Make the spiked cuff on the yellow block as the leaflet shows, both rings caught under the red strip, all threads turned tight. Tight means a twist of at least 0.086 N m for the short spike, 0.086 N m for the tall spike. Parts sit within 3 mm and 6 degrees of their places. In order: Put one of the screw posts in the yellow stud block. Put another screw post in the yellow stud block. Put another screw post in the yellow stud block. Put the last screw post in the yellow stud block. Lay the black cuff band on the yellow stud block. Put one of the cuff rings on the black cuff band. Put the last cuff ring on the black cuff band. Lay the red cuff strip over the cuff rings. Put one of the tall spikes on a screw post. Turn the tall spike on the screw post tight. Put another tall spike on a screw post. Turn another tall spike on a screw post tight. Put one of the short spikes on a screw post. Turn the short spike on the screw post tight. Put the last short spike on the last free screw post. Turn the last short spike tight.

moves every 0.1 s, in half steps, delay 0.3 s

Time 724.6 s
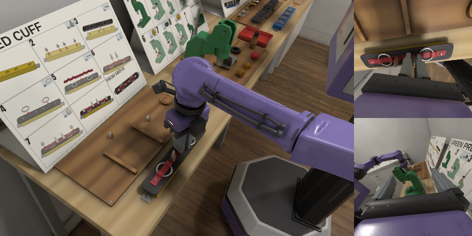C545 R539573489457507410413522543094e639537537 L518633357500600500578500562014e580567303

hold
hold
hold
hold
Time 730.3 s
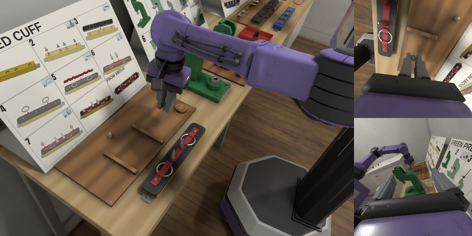C545 R539573489457507410412522543094e639537537 L507622381499600501408499538014e563550320

L560502477500416498500
L556504479500420498500
L545516484500438498500
L533526487500458498500
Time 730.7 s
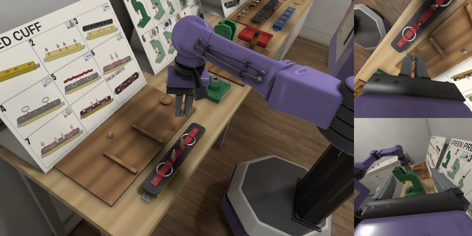C545 R539573489457507410412522543094e639537537 L518622376499600500401499488014e570555311

L517528492
L508522497
L502512500500498500500
hold
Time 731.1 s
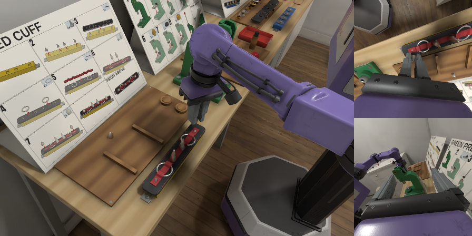C545 R539573489457507410413522543094e639537537 L526624373500600500414500450014e576561306

hold
hold
L498506500500486500500
L498514500498472500500
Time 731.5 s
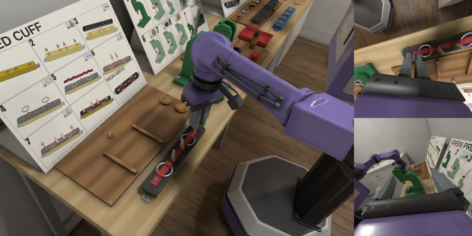C545 R539573489457507410413522543094e639537537 L527627373500600500416500446014e577562305

L498518500498462500500
L500518500500462500500
L500516500500472500500
L500512500
L500510500
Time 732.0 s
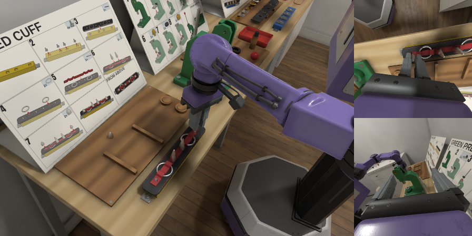C545 R539573489457507410413522543094e639537537 L527629373500600500423500436014e576562306

L500508500
hold
hold
L500502500
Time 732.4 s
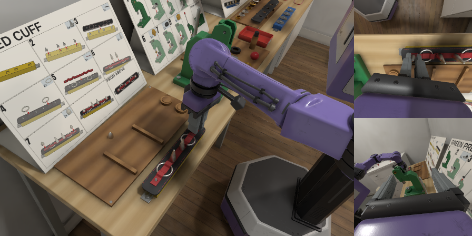C545 R539573489457507410413522543094e639537537 L527632373500600500432500427014e576562306

hold
hold
L500502500500546500500
L500502500500594500500
L500502500500628500500
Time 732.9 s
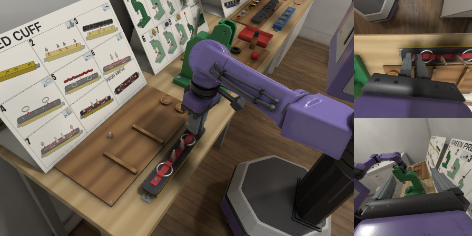C545 R539573489457507410413522543094e639537537 L527632373500600500432500427014e575562306

L500502500500636500500
L500502500500638500500
L500502500500640500500
L500502500500640500500
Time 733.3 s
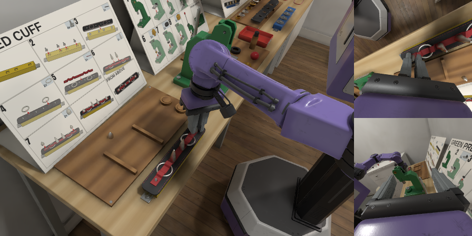C545 R539573489457507410413522543094e639537537 L527632373500600500404500472014e575562306

L500502500500640500500
L500502500500638500500
L500502500502638500500
L500502500502638500500
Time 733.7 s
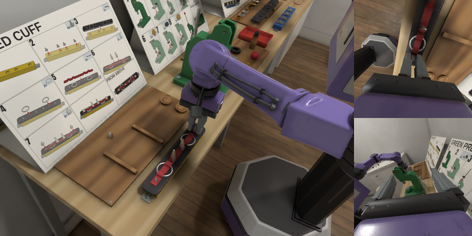C545 R539573489457507410413522543094e639537537 L527632373500600500415500553014e575562306

L500502500500640500500
L500502500500640500500
L500502500500640500500
L500502500500638500500e502508496
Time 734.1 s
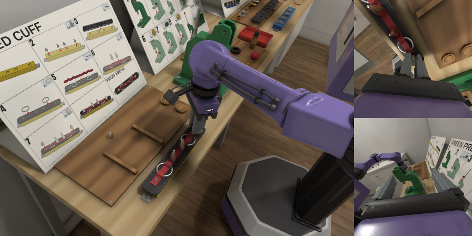C545 R539573489457507410413522543094e639537537 L527632373500600500482500598014e576561306

L500502500500638500500
L502502500500638500500
L500502500502640500500
L500502500500640500500
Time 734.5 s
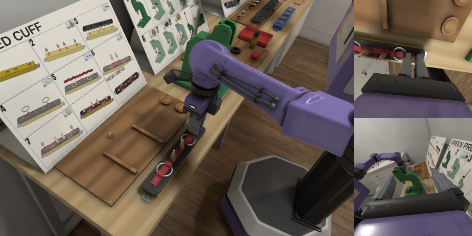C545 R539573489457507410413522543094e639537537 L527632373500600500562500578014e575561306

L500502500500638500500
L500500500500638500500
L500500500500638498500
L500500500500638498500
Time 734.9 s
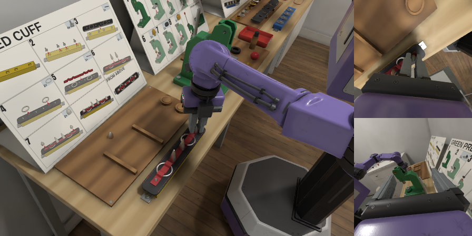C545 R539573489457507410413522543094e639537537 L527632373500600500600500506014e576561306

L500500500500638500500
L500500500500638500500
L500500500500638500500
L500500500500638500500
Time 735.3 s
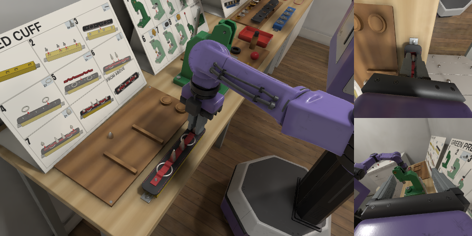C545 R539573489457507410413522543094e639537537 L527632373500600500578500437014e575560307

L500500500500630500500
L500500500500590500500
L500500500500546500500
hold
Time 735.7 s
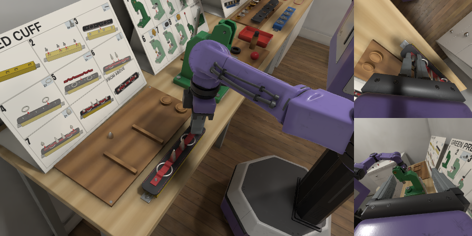C545 R539573489457507410413522543094e639537537 L527632373500600500505500400014e575559307

hold
hold
L500500500500500500510
L500500500500500500508
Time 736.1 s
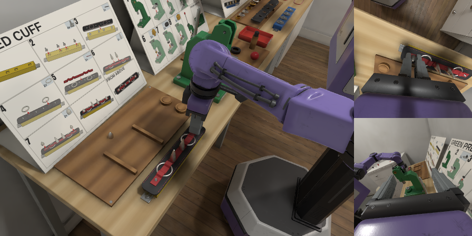C545 R539573489457507410413522543094e639537537 L527632373500600500465500406014e575559307

hold
hold
L500500500500492500500
L500500500500454500500
L500500500500408500500
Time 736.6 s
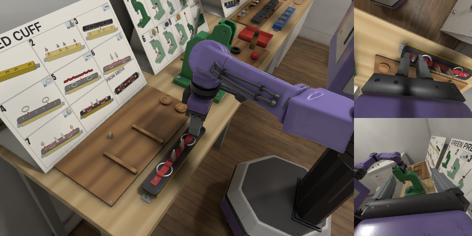C545 R539573489457507410413522543094e639537537 L527632373500600500465500406022e575559307

L500500500500376500500
L500500500500366500500
L500500500500364500500
L500500500500362500500
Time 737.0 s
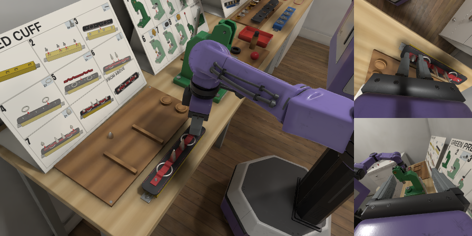C545 R539573489457507410413522543094e639537537 L527632373500600500488500401022e575559307

L500500500500362500500
L502500500500362500500
L500500500500362500500
L500500500500362500500
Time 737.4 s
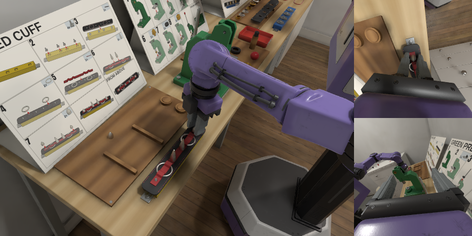C545 R539573489457507410413522543094e639537537 L527632373500600500557500418022e575560307

L500500500500364500500
L500500500500364500500
L500500500500362500500
L500500500500362500500
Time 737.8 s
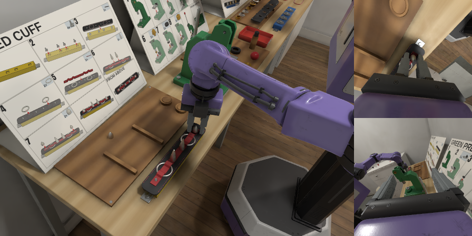C545 R539573489457507410413522543094e639537537 L527632373501600500600499499022e575560306

L500500500498362500500
L500500500498364500500
L500500500500364500500
L500498500500362500500
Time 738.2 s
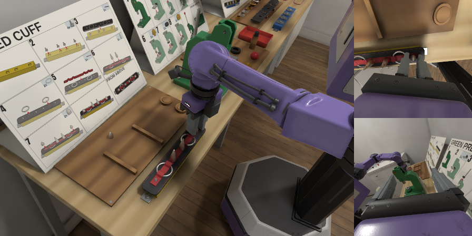C545 R539573489457507410413522543094e639537537 L527632373501600501575499566022e576561306

L500498500500362500500
L500500500500362500500
L500500500500362500500
L500500500500362500500
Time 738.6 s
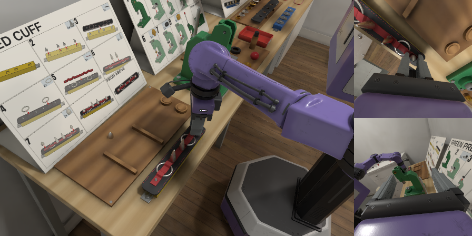C545 R539573489457507410413522543094e639537537 L527632373500600501491499600022e576562306

L500500500498362500500
L502500500498364500500
L502500500500364500500
L500500500500362500500
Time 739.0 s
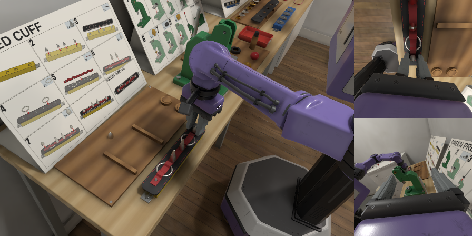C545 R539573489457507410413522543094e639537537 L527632373500600501426499567022e576562306

L500500500500362500500
L500500500500370500500
L500500500500410500500
L500500500500454500478
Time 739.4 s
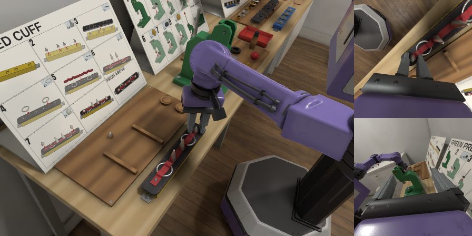C545 R539573489457507410413522543094e639537537 L527632373499600500402499480022e576562306

hold
hold
hold
hold
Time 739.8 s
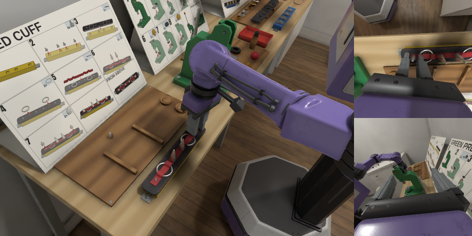C545 R539573489457507410413522543094e639537537 L527632373500600499431499428015e576562306

hold
L500500500502546500500
L500500500502592500500
L500500500500626500500
L500500500500636500500
L500500500500638500500
